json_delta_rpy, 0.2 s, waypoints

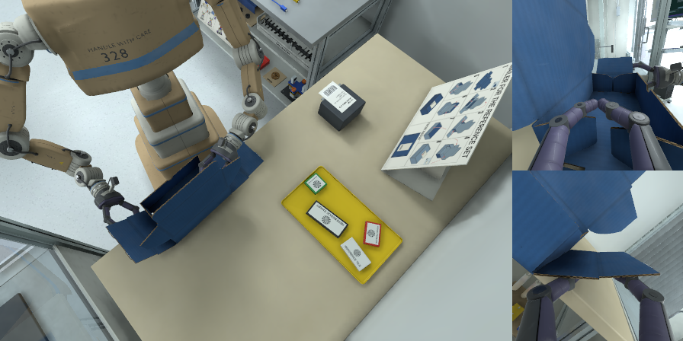R 483 -267 849, 95 29 6, 16 -67 72, 45, tips 0 -31 146, 0 31 147. L 481 0 877, 48 -87 -9, -88 -48 -2, 0, tips 0 8 145, 0 -6 145. Base. Camera 873 -12 1860, -33 17 -93, 48 88 -1

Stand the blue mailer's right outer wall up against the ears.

{"right": {"position": {"x": 8.8, "y": 22.9, "z": 13.7}, "rotation": {"roll": -17.0, "pitch": -5.5, "yaw": 4.1}, "grip": 0.37, "thumb": {"thumb_x": 0.0, "thumb_y": -1.5, "thumb_z": 0.0}, "index": {"index_x": 0.0, "index_y": -0.4, "index_z": 0.0}}, "left": {"position": {"x": 0.3, "y": -0.1, "z": -5.8}, "rotation": {"roll": 0.6, "pitch": -2.1, "yaw": 0.2}, "thumb": {"thumb_x": 0.0, "thumb_y": 0.8, "thumb_z": -0.1}, "index": {"index_x": 0.0, "index_y": -0.1, "index_z": -0.5}}}
